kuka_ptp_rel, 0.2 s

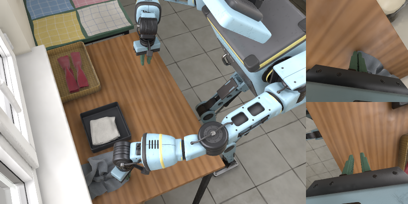R joints 104 57 -76 128 80 -94 -18, 420 -239 127, 8 0 -100, 100 -4 8, 20. L joints 106 13 -86 36 82 -80 -35, 683 205 13, 1 0 -100, 85 53 1, 2. Torso joints 379. Base. Camera 751 629 1148, -22 -52 -83, -92 39 0

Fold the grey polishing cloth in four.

L: GRIP(0.5)
